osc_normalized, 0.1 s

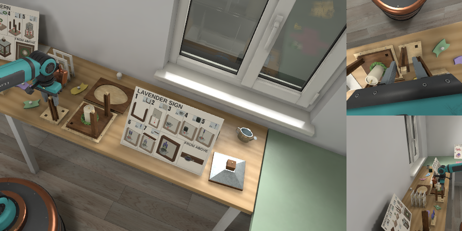R 491 -106 911, 0 0 -100, 7 100 0, 42. Base. Camera -260 -740 1953, 65 6 -76, 27 -95 15

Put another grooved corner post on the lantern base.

[0.000, 0.003, 0.000, 0.000, 0.000, 0.000, 0.96, 0.000, 0.000, 0.000]
